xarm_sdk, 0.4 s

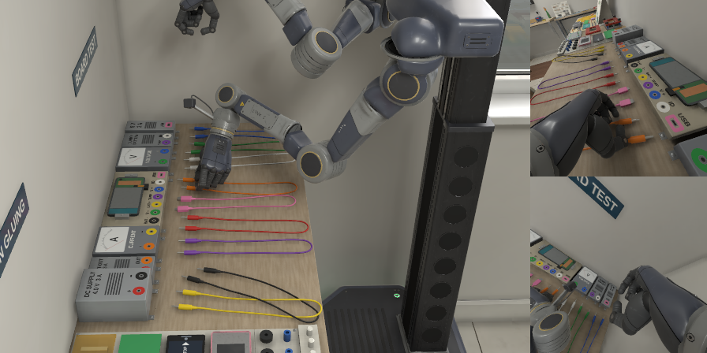R 536 -117 340, 0 0 -100, 100 0 0, 6, tips 17 32 106, 18 62 108, 6 43 74, -10 40 66, -21 39 60. L 545 58 12, 42 2 -91, 8 -100 2, 7, tips 17 -31 107, 18 -63 108, 6 -43 74, -10 -40 66, -22 -39 60. Base. Camera 422 1518 999, -3 -83 -55, -100 3 1
right.set_servo_cartesian([536.5, -117.3, 340.1, -179.9, 0.1, 90.0])
right.set_gripper_position(51)
right.move_thumb(17.2, 31.9, 105.9)
right.move_index(17.8, 62.1, 108.0)
right.move_middle(6.1, 43.2, 74.2)
right.move_ring(-9.6, 40.2, 66.4)
right.move_little(-21.2, 39.4, 59.9)
left.set_servo_cartesian([544.7, 57.6, 12.2, 178.9, -24.8, 5.0])
left.set_gripper_position(65)
left.move_thumb(17.4, -30.8, 106.8)
left.move_index(17.7, -62.7, 108.2)
left.move_middle(6.3, -43.5, 74.3)
left.move_ring(-9.7, -40.0, 66.3)
left.move_little(-21.5, -39.3, 59.7)
base.move(0.0, 0.0, 0.0)

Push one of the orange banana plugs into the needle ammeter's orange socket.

right.set_servo_cartesian([536.8, -117.3, 339.9, -179.8, 0.1, 90.0])
right.set_gripper_position(53)
right.move_thumb(17.2, 31.8, 106.0)
right.move_index(17.1, 62.3, 107.6)
right.move_middle(6.0, 43.3, 75.0)
right.move_ring(-9.7, 40.9, 66.1)
right.move_little(-20.4, 39.4, 59.7)
left.set_servo_cartesian([553.5, 58.8, -5.4, 178.9, -24.8, 5.0])
left.set_gripper_position(55)
left.move_thumb(17.4, -31.9, 106.8)
left.move_index(17.6, -62.4, 108.1)
left.move_middle(6.2, -43.5, 75.0)
left.move_ring(-9.7, -40.1, 66.4)
left.move_little(-20.5, -39.4, 59.7)
base.move(0.0, -0.1, 0.0)
